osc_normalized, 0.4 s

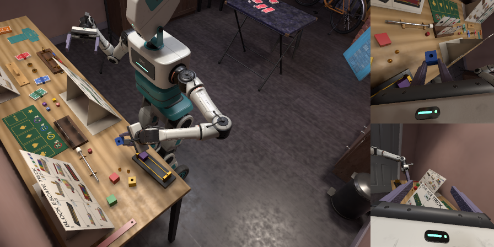R 339 -266 370, 57 82 -7, 82 -56 13, 128. L 420 208 154, 14 -70 -70, -13 -71 69, 35. Base. Camera 776 916 1192, -48 -44 -76, -74 67 8

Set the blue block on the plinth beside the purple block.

[0.000, 0.000, 0.000, 0.000, 0.000, 0.000, -1.00, -0.116, 0.227, 0.000, -0.104, 0.567, 0.576, 1.00, 0.000, 0.000, 0.000]
